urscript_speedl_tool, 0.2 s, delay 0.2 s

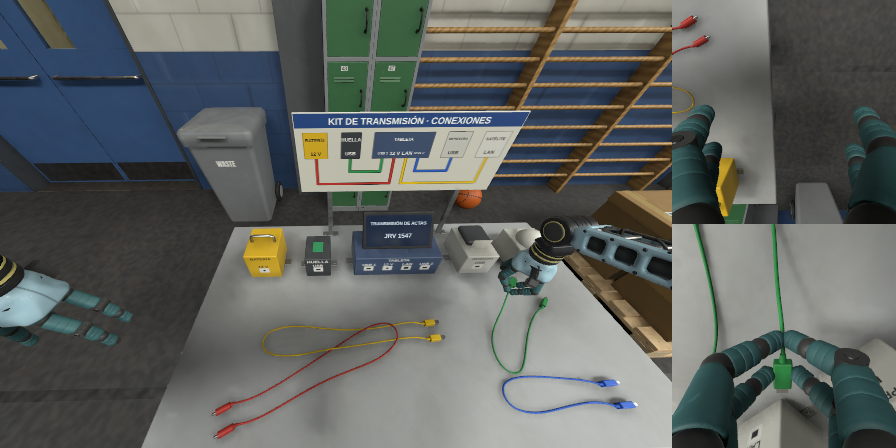R 494 563 328, 1 100 0, -77 1 64, 0, tips 19 -6 129, 19 6 130, -19 13 132, -19 -16 131. L -431 386 147, 0 100 0, -100 0 -1, 112, tips 19 66 131, 19 -66 131, -19 -66 131, -19 66 131. Base. Camera 641, 0 70 71, 100 0 0

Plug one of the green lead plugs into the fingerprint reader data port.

speedl(in_tool([0.151, 0.190, -0.010, 0.03, 0.01, -0.32]), a=5) # right
rq_move(255) # right
set_thumb([0.000, 0.049, -0.023]) # right
set_index([0.000, -0.071, -0.036]) # right
set_middle([0.000, -0.076, -0.037]) # right
set_ring([0.000, 0.075, -0.033]) # right
speedl(in_tool([0.000, 0.000, 0.000, 0.00, 0.00, 0.00]), a=5) # left
rq_move(0) # left
set_thumb([0.000, 0.000, 0.000]) # left
set_index([0.000, 0.000, 0.000]) # left
set_middle([0.000, 0.000, 0.000]) # left
set_ring([0.000, 0.000, 0.000]) # left
set_base([0.000, 0.000, 0.00])
